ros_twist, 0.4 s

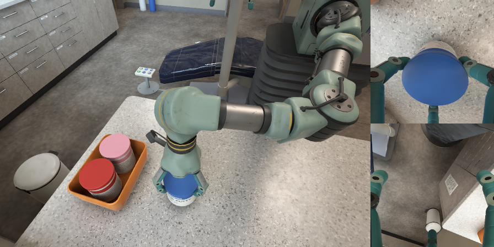R 381 47 316, 0 0 -100, 0 100 0, 142, tips 0 -82 147, 71 41 147, -71 41 147. L 389 705 81, -1 11 -99, 17 -98 -11, 79, tips 0 53 147, 41 -21 147, -40 -20 147. Camera 314 908 550, 20 -64 -74, -96 -28 -1

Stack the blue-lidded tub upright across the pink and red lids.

right_twist: {linear: {x: -0.001, y: 0.001, z: 0.000}, angular: {x: 0.00, y: 0.00, z: 0.00}}
right_gripper: {position: 0.142}
right_thumb: {thumb_x: 0.000, thumb_y: 0.000, thumb_z: 0.000}
right_index: {index_x: 0.000, index_y: 0.000, index_z: 0.000}
right_middle: {middle_x: 0.000, middle_y: 0.000, middle_z: 0.000}
left_twist: {linear: {x: 0.001, y: 0.001, z: -0.023}, angular: {x: 0.00, y: 0.00, z: 0.00}}
left_gripper: {position: 0.064}
left_thumb: {thumb_x: 0.000, thumb_y: 0.000, thumb_z: 0.000}
left_index: {index_x: 0.000, index_y: 0.000, index_z: 0.000}
left_middle: {middle_x: 0.000, middle_y: 0.000, middle_z: 0.000}
